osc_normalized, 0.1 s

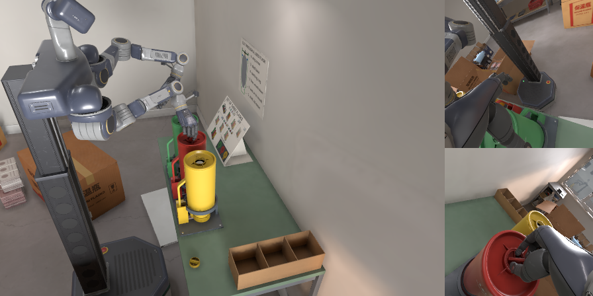R 464 101 986, 1 -4 -100, 28 -96 4, 6, tips 16 31 125, 15 62 125, 7 44 74, -10 40 66, -22 39 59. L 403 376 1049, -5 7 -100, 77 64 1, 96, tips 15 36 106, 21 -130 107, 4 -131 108, -13 -131 105, -31 -125 84. Base. Camera 177 -1103 1779, 28 77 -57, 94 -33 2

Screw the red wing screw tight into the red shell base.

[-0.002, 0.001, 0.018, 0.007, 0.006, 0.275, 0.80, 0.000, 0.000, 0.000, 0.000, 0.000, 0.000, 0.000, 0.000, 0.000, 0.000, 0.000, 0.000, 0.000, 0.000, 0.000, 0.000, 0.000, 0.000, 0.000, 0.000, 0.000, -1.00, 0.000, 0.000, 0.000, 0.000, 0.000, 0.000, 0.000, 0.000, 0.000, 0.000, 0.000, 0.000, 0.000, 0.000, 0.000, 0.000, 0.000, 0.000]
